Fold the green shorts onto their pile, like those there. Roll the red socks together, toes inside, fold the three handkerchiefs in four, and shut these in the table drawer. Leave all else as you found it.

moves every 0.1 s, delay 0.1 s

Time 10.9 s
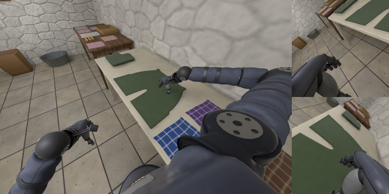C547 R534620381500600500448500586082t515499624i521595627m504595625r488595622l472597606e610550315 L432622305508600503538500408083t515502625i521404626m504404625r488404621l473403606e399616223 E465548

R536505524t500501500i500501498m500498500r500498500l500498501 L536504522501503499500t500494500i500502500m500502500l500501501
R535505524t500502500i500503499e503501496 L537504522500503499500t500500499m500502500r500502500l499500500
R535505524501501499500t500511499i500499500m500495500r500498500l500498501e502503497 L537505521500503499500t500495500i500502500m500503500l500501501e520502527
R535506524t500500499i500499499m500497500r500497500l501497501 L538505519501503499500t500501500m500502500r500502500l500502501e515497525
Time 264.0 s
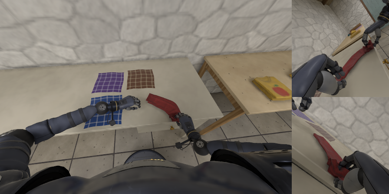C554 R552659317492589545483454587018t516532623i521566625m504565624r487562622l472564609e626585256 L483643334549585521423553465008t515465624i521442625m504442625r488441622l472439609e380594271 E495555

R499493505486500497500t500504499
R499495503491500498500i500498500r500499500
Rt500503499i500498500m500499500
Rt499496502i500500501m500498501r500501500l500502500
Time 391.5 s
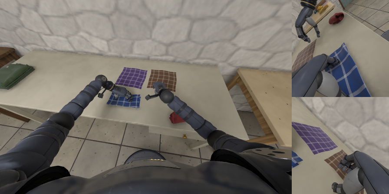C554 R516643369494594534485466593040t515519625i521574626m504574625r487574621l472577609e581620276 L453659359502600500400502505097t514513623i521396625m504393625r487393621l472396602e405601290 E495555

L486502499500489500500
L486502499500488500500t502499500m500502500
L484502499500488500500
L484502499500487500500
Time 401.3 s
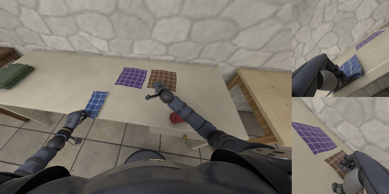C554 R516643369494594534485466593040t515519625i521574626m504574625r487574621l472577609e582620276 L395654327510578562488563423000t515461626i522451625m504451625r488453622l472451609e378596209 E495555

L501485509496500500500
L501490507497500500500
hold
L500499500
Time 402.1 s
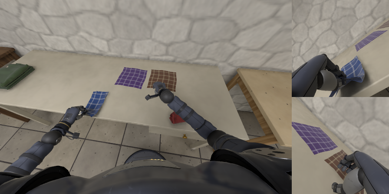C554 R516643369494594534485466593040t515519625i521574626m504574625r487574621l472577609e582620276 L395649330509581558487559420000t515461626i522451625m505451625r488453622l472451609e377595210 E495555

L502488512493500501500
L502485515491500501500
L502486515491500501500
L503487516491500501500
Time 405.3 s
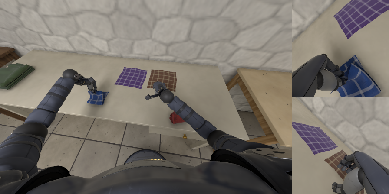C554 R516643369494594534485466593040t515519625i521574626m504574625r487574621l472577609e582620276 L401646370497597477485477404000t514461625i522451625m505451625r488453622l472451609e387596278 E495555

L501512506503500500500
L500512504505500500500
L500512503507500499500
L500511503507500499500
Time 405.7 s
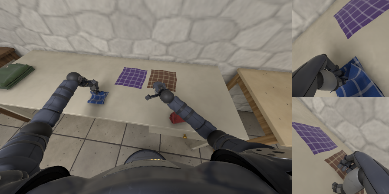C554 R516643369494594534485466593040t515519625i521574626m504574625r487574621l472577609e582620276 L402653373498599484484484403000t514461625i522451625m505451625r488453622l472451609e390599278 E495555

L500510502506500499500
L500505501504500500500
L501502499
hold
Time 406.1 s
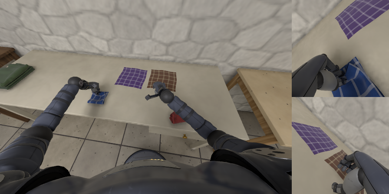C554 R516643369494594534485466593040t515519625i521574626m504574625r487574621l472577609e582620276 L402655374498599490484490402000t514461625i522451625m505451625r488453622l472451609e390601276 E495555

L500500500
hold
L500500501503500499500
L500502502508500499500
L500504502512500498500
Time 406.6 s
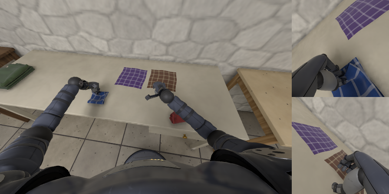C554 R516643369494594534485466593040t515519625i521574626m504574625r487574621l472577609e582620276 L402655374499600493484493401000t514461625i522451625m505451625r488453622l472451609e389602274 E495555

L501505504515500497500
L501505504515499498500
L501504504514500498500
L500503504510500499500t502485495i498506498r500499500l500499500
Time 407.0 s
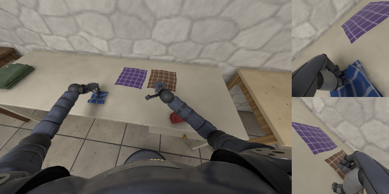C554 R516643369494594534485466593040t515519625i521574626m504574625r487574621l472577609e582620276 L403657377502599514485514402000t514461626i522451625m505451625r488453622l472451609e389606267 E495555

L500502503505500499500t501491497i499501499m499499499r500495500l499495500
L501501502503500499500t501500499i499494500m499493500r500490500l499489501
L500501502502500500500t501504499i500489501m500491500r500493499l500488501
L501500502503500500500i500491499r500493500l500494500
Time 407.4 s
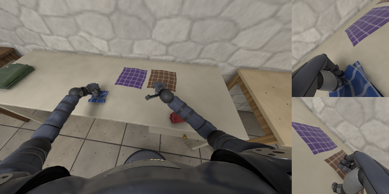C554 R516643369494594534485466593040t515519625i521574626m504574625r487574621l472577609e582620276 L403658378504597522485522404000t514461625i521447626m504446625r488446622l472444610e389607266 E495555

L501499502504500499500t501508499i500492499m500494500r500493500l501495499
L501499502504500499500t501508499i500495499m500495500r500492501l501495499
L500499502504500499500t501508500i500496500m500495500r500494500l500494500
L500499502504500499500i500495500m500495500r500495500l500494500
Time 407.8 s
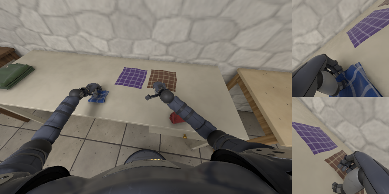C554 R516643369494594534485466593040t515519625i521574626m504574625r487574621l472577609e582620276 L403657379504596527485528405017t515469624i521437625m504438625r488437622l473436609e389608265 E495555

L500499502503500500500i500497501m500496500
L501498503504500500500t500504501i500496501m500495500r500495500l500495500
L501497505504500499500t499504500i500497500l500497500
L501496507504500499500t500504500i500497500m500497500r500497500l500497500
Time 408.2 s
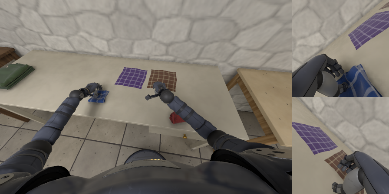C554 R516643369494594534485466593040t515519625i521574626m504574625r487574621l472577609e582620276 L403657381505594533485533407027t515474624i521433626m504432625r488432622l472430609e390608264 E495555

L502497510503500500500
L502498511t500502500i500497500m500497500r500497500l500497500
L501497509499500500500
L501494507498500500500t500502500i500497500m500497500r500497500l500497500
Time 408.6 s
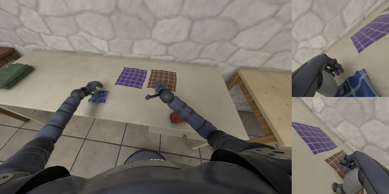C554 R516643369494594534485466593040t515519625i521574626m504574625r487574621l472577609e582620276 L404656385506593536485536408034t515477624i521429625m504429625r488428622l472427609e391608268 E495555

L501491505497500501500
L500489503t500502500i500498500r500498500l500498500
L500488502499500500500m500499500r500499500
L500489501498500500500t500502500i500499500m500499500r500499500l500499500
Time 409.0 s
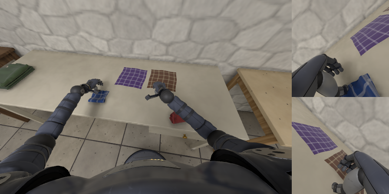C554 R516643369494594534485466593040t515519625i521574626m504574625r487574621l472577609e582620276 L404652387505594533485533407038t515479624i521427625m504427625r488426622l472424609e391606270 E495555

L500489501
L500491501
hold
hold
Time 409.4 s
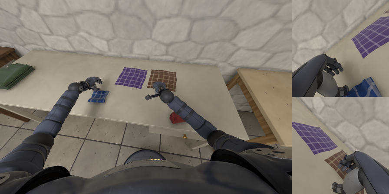C554 R516643369494594534485466593040t515519625i521574626m504574625r487574621l472577609e582620276 L404648387505595531485532406040t515481624i521426625m504426625r487425622l472423609e390605271 E495555

hold
R491500507497501499500t500498500i500502500m500503500r500503500l500502500 L508496505497503501500t500502500i500497500m500497500r500498500l500497500
R481500514494502499500t500496500i500504500m500504500r500504500l500504500 L516493510494506501500t500504500i500496500m500496500r500496500l500496500
R477501517493502499500m500504500r500504500 L519493513493507502500t500504500i500496500m500496500r500496500l500496500
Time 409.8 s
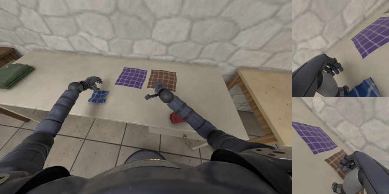C554 R513643371495595531486469594042t515518625i521576626m504575625r487576621l472578609e576620281 L406646389505596528482529406043t515482624i521424626m504424625r487424622l472422609e391604275 E495555

R477502517493501499500t500497500i500503500m500503500r500503500l500503500 L518496512493508502500t500504500i500497500m500497500r500496500l500497500
R477501516492501499500t500497500i500503500m500503500r500503500l500503500 L518497510493508502500t500504500i500497500m500497500r500497500l500497500
R477500515492502499500t500497500i500503500m500503500r500503500 L519498509493507502500i500497500m500497500r500497500l500497500
R477501514493502499500t500496500i500504500m500504500r500504500l501503500 L519499510493507502500t500503500i500496500m500497500r500497500l500497500
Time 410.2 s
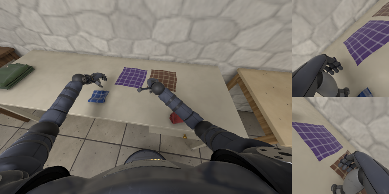C554 R504644378497598520487480597051t515514625i521580626m504580625r487580621l472583610e564617291 L414645393505598517470518406052t515487624i521420625m504420625r487419622l472417609e396600285 E495555

R477503514493502499500l501503500e473487521 L518501510493508502500t500503500i500496500m500497500r500497500l500497500
R476505514492502499500t500496500i500503500m500504500r500504500l500504500 L519504510494508502500t500503500m500497500r500497500l501497500
R477507513492501499500t500496500i500503500m500503500r500503500l500503500 L519507509494507503500t501503500i500497500m500497500r500497500l501497500
R478510511492501499500t500496500i500503500m500503500r500503500l500503500 L518510509493507503500t501503500i500497500m500497500r500497500
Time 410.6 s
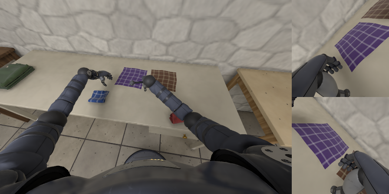C554 R493646383499600508490492599059t515510625i521584626m504584625r487585621l472587609e551612299 L423647397503600507459508409060t514490624i521416626m504416625r487416622l472413609e404595295 E495555

R480513511493502499500t500496500i500504500m500503500r500503500l500502499 L518512509493507503500t500503500i500497500m500497500r500497500l500498500
R481516510493501500500m500503500r500503500l500502499e476483515 L519515508494507503500t500503500i500497500m500497500r500497500l500498499
R483517508493501500500e481481516 L518516507495507503500
R490513505e489486511 L511513504497504502500
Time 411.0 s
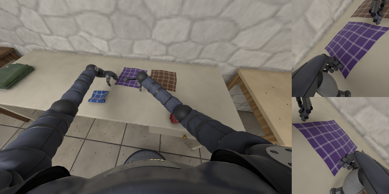C554 R485652388500600496491504600067t515506625i521588626m504588625r487588621l473587610e541604306 L431652400499600497450497414067t515494624i521412626m504412625r487412622l473412609e417588305 E495555

R497509501e497494504 L504509501499501501500t500501500
R500507499e502498502 L499507499
R500507499e502499502 L500507499
R501507500e503499502 L499508500
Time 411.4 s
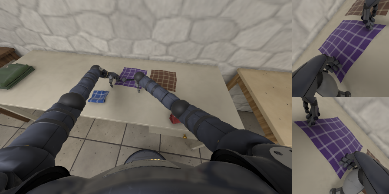C554 R483657388500600494492506600068t515506625i521588626m504588625r487589621l473587610e540602308 L432657400497600495448494415068t515495624i521412626m504412625r487411622l473413610e422586308 E495555

R501507500e502498502 L500507501
R500504495e504502499 L500504497
R500502490t500501500m500499500r500497500l499501500 L499502489i500501500l499497499
R500502487t501500500m500499500r501500500l499503499 L499502484499499500500
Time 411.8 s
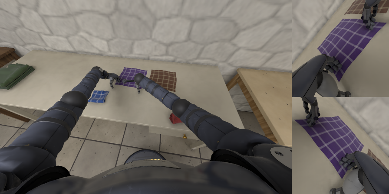C554 R483658387500600495492505600068t515506625i521588626m504589625r487589621l473587610e541603307 L432658400497600496448495415069t515495624i521411626m504412625r487411622l473413610e419589305 E495555

R500502486499499500500m500499500r500498500l500501499 L499502484t500499500m500501500
R501502485t500505500i500498500m500499500r500496500l500498499 L501502483499499500500
R502502485499499500500t500499500i500501500m500500501r500499500l500502499 L502502482t500498500r500502500l499499499
R502502484499498500500t500504500i500498500m500498500r500497500l499500499 L501502480499499500500t500499500r500501500l499497499
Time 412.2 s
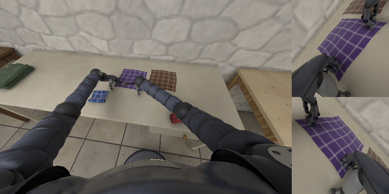C554 R483658381500600495491505599065t515508625i521588626m504588625r487585621l473584611e546606304 L432658393497600496449495414068t515494624i521412625m504412625r487411622l473413610e411597297 E495555

R502502483t500499500i500500499m500499500r500501500l499504499 L501502479499498500500t500498500r500502500l499499499
R502502482499499499500t500505500i500498500m500498500r500498500l499501499 L501502479t500500501i499501500m500501501r501500500l500497499e481509481
R503502481499498499500t500499500i500499500m500500501r500501500l499504498 L502502478499498500500t500499500i499500500r500501500l500498499e482507482
R503502481499498500500m500498501r500502500l499505498 L502502477t500501500i500502500m500502500l499496499
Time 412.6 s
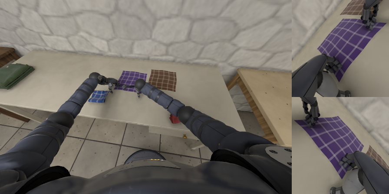C554 R484658374501600495489505599063t515510625i521587625m504588625r488584621l473583611e550610301 L433658385497600496451495413066t515493625i521412625m504412625r488413622l473415610e403601289 E495555

R503502480499498500500l499506498 L502502476499498500500i501500500m501501500r500501500l499498499
R503502479m500497500 L502502476t500496500i500503500m500502500r500505500l499502499
R502502479499498500500m500499500r500499500l499503499 L501502476499499500500t500499500i500501500m500501500r500502500l500501499
R502502479m500498500r500499500l500499500 L501502476499498500500t500495500i500503500m500502500r500504500l500502500
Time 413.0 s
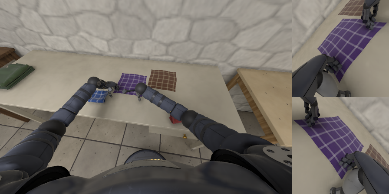C554 R485658366501600495486505599064t515508625i521586625m504587625r487586621l473585610e555614297 L434658375497600496453495412063t515491624i521414625m504413625r488416622l473415609e397604280 E495555

R501502479498499500500i500499500m500499500r500498500l499502499 L500502476t500499500i500501500m501500500r500499500l500499500
R500502478t500504500i500497500m500498500r500495500l499499498e507505493 L499502476t500501500m500501500r500497500l500499500
R498502478499499500500t500501500i500499500r500500501l499506498e507505493 L498502477m500502501r500497500l500497500
R497502477t500503500i500498500r500496500l500499498 L498502477i500501500r500499500l500498500
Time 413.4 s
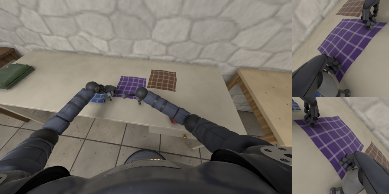C554 R485658357501600494485506599061t515509625i521585625m504586625r488583622l473582610e558616293 L434658365498600496455495411062t515490625i521415625m504414625r488415622l472414609e391605272 E495555

R497502477t500500499i500499500m500500501r500501500l500502499 L497502476498500501500t500499500m500501500r500502500l500501500
R497502477m500499500r500502500l500502500 L496502476t500499500m500501500r500501500l500501500
R497502478t500499500m500498500r500503500l500502500 L496502477r500502500l500502500
R497502478l500501500 L497502478i500501500m500501500r500499500l500499500
